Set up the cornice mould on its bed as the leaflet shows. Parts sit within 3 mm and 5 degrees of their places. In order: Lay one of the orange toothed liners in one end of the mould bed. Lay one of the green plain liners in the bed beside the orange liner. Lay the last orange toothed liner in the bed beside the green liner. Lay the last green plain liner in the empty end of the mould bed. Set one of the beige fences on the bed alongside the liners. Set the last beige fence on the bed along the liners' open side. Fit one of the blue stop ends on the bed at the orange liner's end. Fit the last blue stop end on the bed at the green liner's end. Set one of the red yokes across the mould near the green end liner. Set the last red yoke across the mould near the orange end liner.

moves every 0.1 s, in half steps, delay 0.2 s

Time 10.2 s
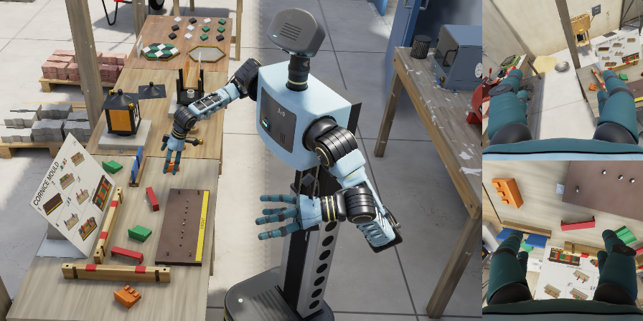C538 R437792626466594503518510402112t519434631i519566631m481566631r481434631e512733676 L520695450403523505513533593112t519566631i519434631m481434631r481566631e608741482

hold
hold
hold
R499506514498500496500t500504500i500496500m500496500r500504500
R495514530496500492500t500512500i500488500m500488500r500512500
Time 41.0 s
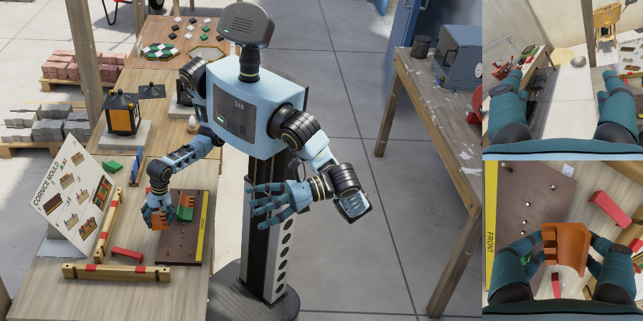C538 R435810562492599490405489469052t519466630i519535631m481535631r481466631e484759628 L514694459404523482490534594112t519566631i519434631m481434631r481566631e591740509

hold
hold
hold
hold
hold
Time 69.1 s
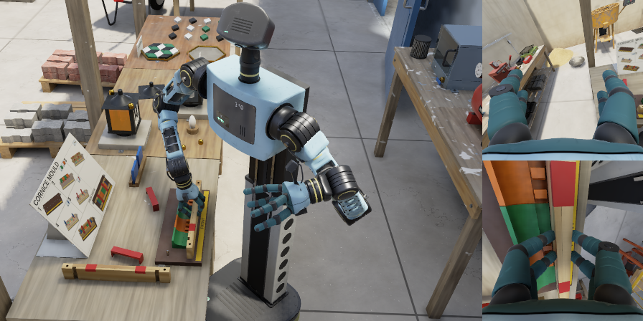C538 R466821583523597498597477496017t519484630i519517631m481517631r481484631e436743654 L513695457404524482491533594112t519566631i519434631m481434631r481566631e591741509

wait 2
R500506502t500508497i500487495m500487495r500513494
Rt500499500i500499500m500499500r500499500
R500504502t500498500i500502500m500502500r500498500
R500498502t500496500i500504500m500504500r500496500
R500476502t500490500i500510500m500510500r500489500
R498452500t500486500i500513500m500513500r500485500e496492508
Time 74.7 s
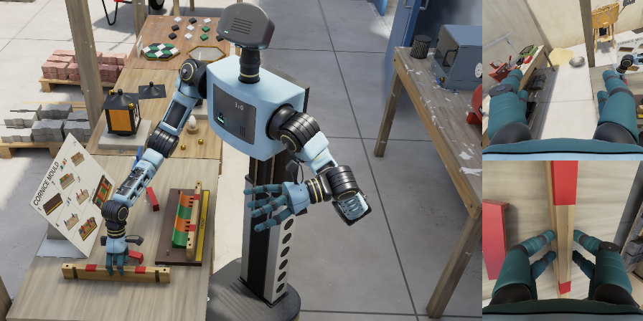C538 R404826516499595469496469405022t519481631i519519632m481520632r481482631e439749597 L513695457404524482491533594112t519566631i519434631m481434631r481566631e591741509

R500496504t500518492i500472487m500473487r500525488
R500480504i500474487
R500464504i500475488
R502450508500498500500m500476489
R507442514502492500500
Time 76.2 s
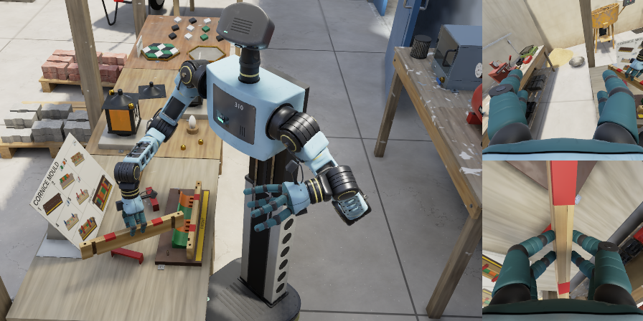C538 R421800543507598479558479421017t519483631i519516631m481516630r481483631e435751629 L513695457404523482491533594112t519566631i519434631m481434631r481566631e591741509

R561502603508430502500
R563506605508430498500
R563512605508430494500
R563518605506432492500
R558522595504438490500
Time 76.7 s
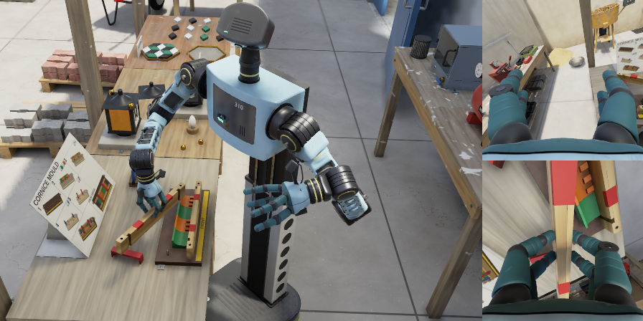C538 R434800566514599491590483460017t519483631i519516631m481516630r481483631e432744647 L513695457404523482491533594112t519566631i519434631m481434631r481566631e591741509

R550526584501448488500e500466552
R537528562502462490500e504478534
R524526543502474492500
R513518521
R506512510500494498500
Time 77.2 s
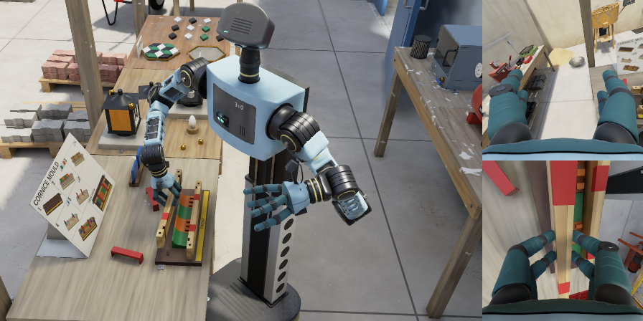C538 R444806582523597499597477494017t519483631i519516631m481516630r481483631e432737658 L513695457404524482491533594112t519566631i519434631m481434631r481566631e591741509

hold
hold
Rr500525488
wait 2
R500512500498500502500
R500526500
R502534500498498502500
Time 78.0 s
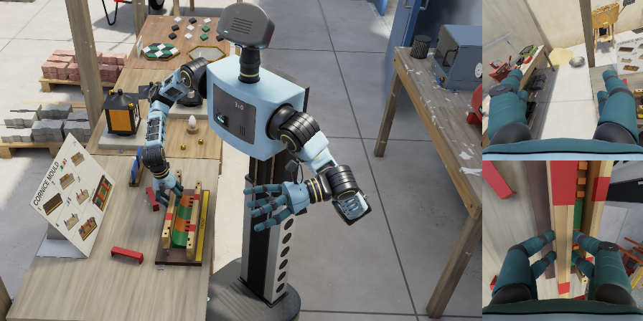C538 R445808583524597499597476496017t519483631i519516631m481516630r481483631e432737658 L513695457404524482491533594112t519566631i519434631m481434631r481566631e591741509

R502532502
R502528502
R502524502
R502522502
R500522502
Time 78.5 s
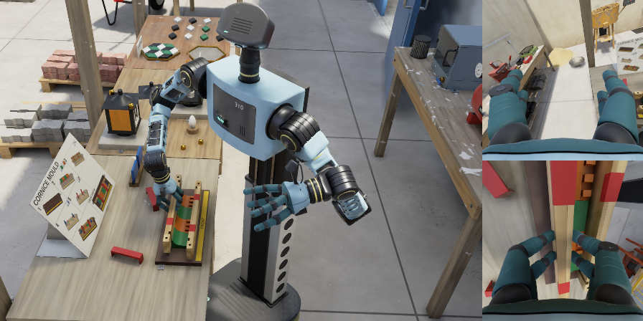C538 R445815583523597499597477498017t519483631i519516631m481516630r481483631e434739657 L513695457404524482491533594112t519566631i519434631m481434631r481566631e591741509

R502522502
R500522502
R500518502
R500514502
hold
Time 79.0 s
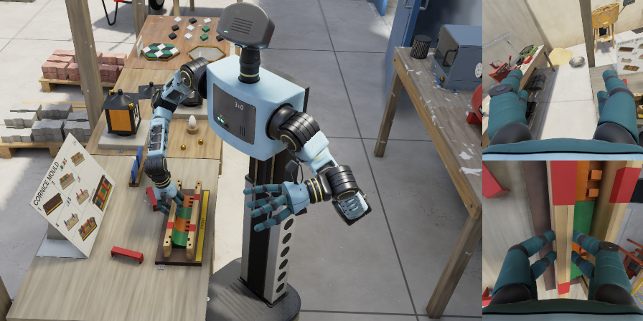C538 R445820583523597499597477497017t519483631i519516631m481516630r481483631e435741656 L513695457404524482491533594112t519566631i519434631m481434631r481566631e591741509

hold
R500502502
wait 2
R500504502t500513495i500481492m500482493r500520491
Rt500504499i500493498m500494498r500507498
Rt500499500i500501500m500501500r500499500
R500498502t500497500i500503500m500503500r500497500
R500476502t500495500i500504500m500504500r500495500
R500454502500502502500t500491500i500508500m500508500r500492500
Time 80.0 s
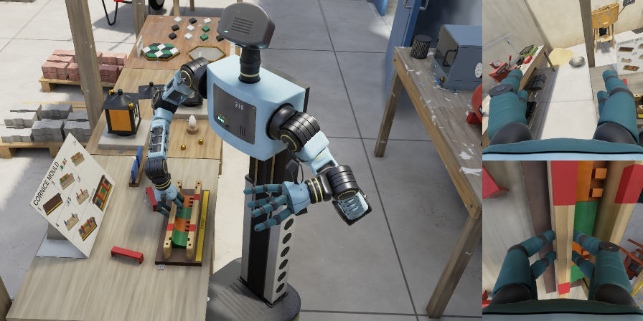C538 R445822583522597499597478497020t519482631i519518631m481518631r481482631e435741655 L513695457404524482491533594112t519566631i519434631m481434631r481566631e591741509

R500442510502510504500t500493500
R499444520502520508500t500496500i500505500m500505500
R496454536505536514500r500498500
R494464548507550520500
R493474556507560522500e510456550
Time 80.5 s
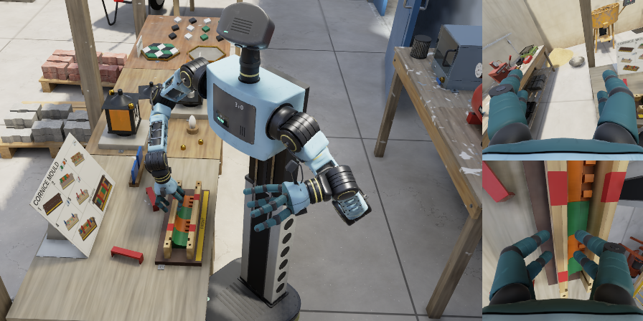C538 R445812585519598498598481490036t519474631i519526631m481526631r481474631e433736660 L513695457404523482491533594112t519566631i519434631m481434631r481566631e591741509

R491480558505564522500e512454549
R489486559503566520500
R489490559503566518500
R487494557503566518500
R483496557503568516500
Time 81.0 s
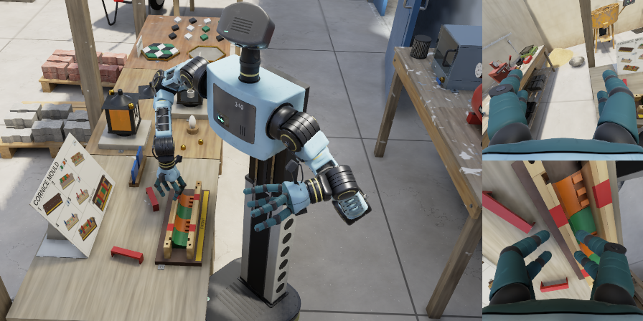C538 R442807597502600497585496447037t519474631i519526631m481526631r481474631e435725671 L513695457404523482491533594112t519566631i519434631m481434631r481566631e591741509

R478496555503568514500
R476496551501568512500
R472496547503568512500
R468496543503568512500
R462496540503568512500e508484510
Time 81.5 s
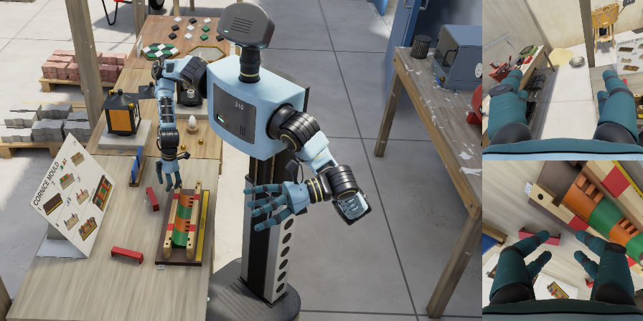C538 R438806608491600500548505412037t519474631i519526631m481526631r481474631e434715676 L513695457404523482491533594112t519566631i519434631m481434631r481566631e591741509

R458496536503568512500
R450498536502568510500
R444498539502568508500
R436502543502568506500
R428506547502568504500
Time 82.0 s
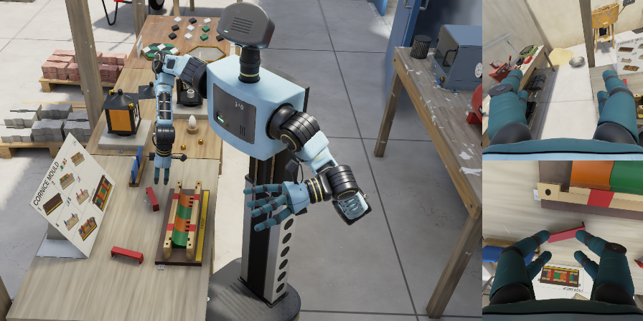C538 R428805617485599509497508400037t519474631i519526631m481526631r481474631e436712678 L513695457404523482491533594112t519566631i519434631m481434631r481566631e591741509

R418512554500568502500
R411518562498568498500e533518511
R405522570496568494500e546536510
R406524580494568492500e540542502
R412524588494568492500
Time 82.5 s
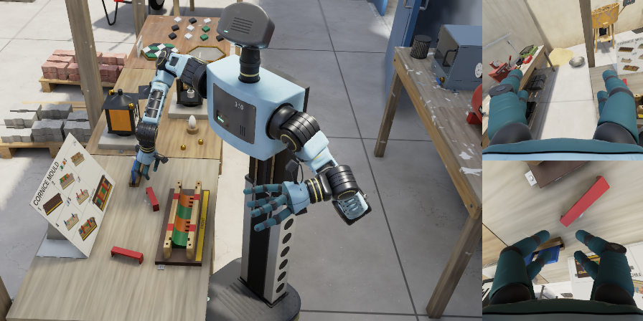C538 R411808628491598515448509415037t519474631i519526631m481526631r481474631e442714680 L513695457404524482491533594112t519566631i519434631m481434631r481566631e591741509

R420522596494568492500
R434516601494568494500
R451508606494568498500
R477498613492566502500e552520508
R499488616492564506500e580534506
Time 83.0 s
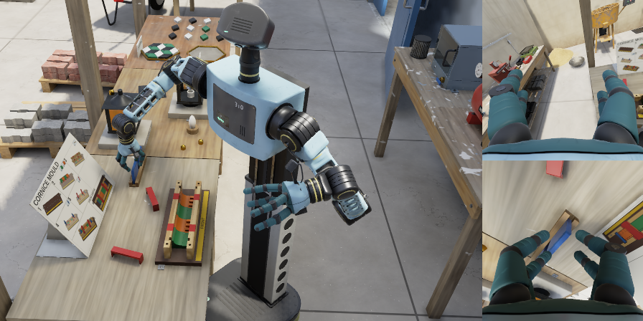C538 R394812648505599510413509452037t519474631i519526631m481526631r481474631e447721680 L513695457404524482491533594112t519566631i519434631m481434631r481566631e591741509

R519484609492560510500e600544499
R530484595494552510500e600548490
R533492573496538508500e578534488
R526498549498526506500
R515504527498514504500
